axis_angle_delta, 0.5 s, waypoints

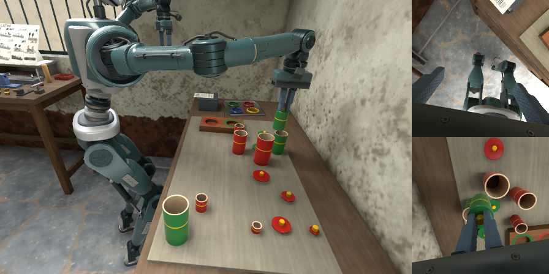R 531 -476 1051, -2 0 -100, -91 41 2, 12. L 313 163 1160, 0 0 -100, 0 -100 0, 110. Base. Camera -18 -962 1321, 40 76 -51, 90 -44 4

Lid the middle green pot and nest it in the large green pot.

right position: 5.3 3.2 -2.9; rotation: 0.00 -1.00 -0.09 0.5; gripper: 0.0
left position: 0.0 0.0 0.0
base: 0.0 0.0 0.0
